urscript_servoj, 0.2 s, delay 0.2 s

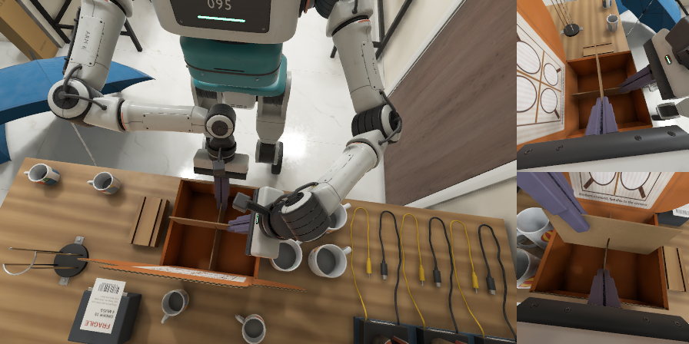R joints 74 11 -94 105 -139 91 97, 475 16 861, 52 -1 -85, -3 -100 0, 2. L joints 64 25 -50 78 -97 90 -49, 544 66 943, -1 -50 -87, -100 3 0, 2. Torso joints 366. Base. Camera 629 123 1559, -35 -2 -94, -11 99 2
servoj([1.2863, 0.1915, -1.6435, 1.8254, -2.4182, 1.5835, 1.6873]) # right
rq_move(252) # right
servoj([1.1149, 0.4410, -0.8744, 1.3565, -1.6953, 1.5795, -0.8510]) # left
rq_move(252) # left
set_torso([0.366])
set_base([0.000, 0.000, 0.0000])

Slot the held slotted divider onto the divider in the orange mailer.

servoj([1.2852, 0.1912, -1.6451, 1.8240, -2.4195, 1.5817, 1.6877]) # right
rq_move(212) # right
servoj([1.0535, 0.4439, -0.8979, 1.3367, -1.7231, 1.5135, -0.8991]) # left
rq_move(255) # left
set_base([0.000, 0.000, 0.0003])
